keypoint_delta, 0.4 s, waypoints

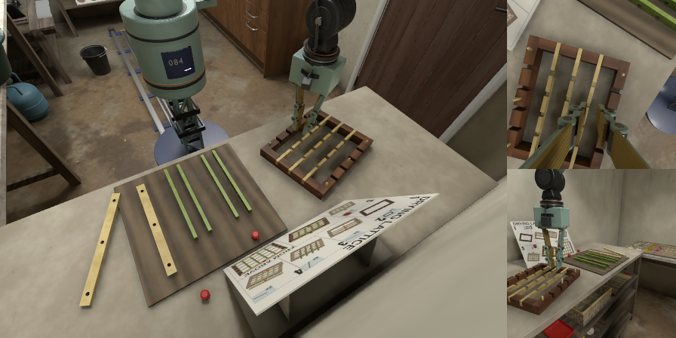R 180 575 617, 0 100 0, -80 0 60, 22. Camera 680, 2 80 60, 100 -3 0

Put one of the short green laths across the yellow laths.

R403500443506501518491501483
